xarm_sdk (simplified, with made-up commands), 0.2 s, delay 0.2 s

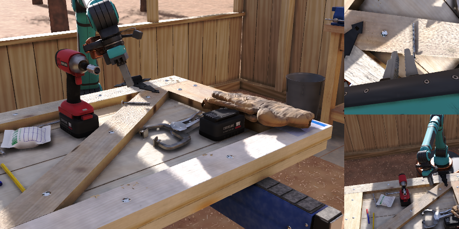R 905 -253 940, 30 19 -93, 80 -58 15, 14. Camera 1966 -897 1292, -74 57 -35, 61 79 -2
arm.set_servo_cartesian([905.0, -252.7, 940.0, 171.1, -19.0, 57.3])
arm.set_gripper_position(105)

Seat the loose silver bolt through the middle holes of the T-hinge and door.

arm.set_servo_cartesian([921.7, -270.9, 930.1, 176.1, -33.3, 49.4])
arm.set_gripper_position(225)
